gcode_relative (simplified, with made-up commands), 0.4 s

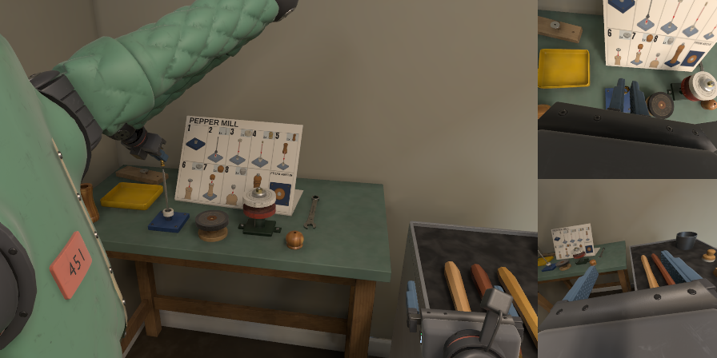R 649 16 290, 42 91 -7, 91 -41 8, 110. L 214 816 230, 43 56 -71, 79 -61 0, 11. Base. Camera 273 -435 721, 19 89 -42, 98 -21 -1

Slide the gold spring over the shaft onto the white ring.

T1 G91 G1 X0.2 Y-0.2 Z-0.1
T2 G91 G1 X0.4 Y-0.3 Z-22.8 A0.0 B0.0 C0.0 S8.1
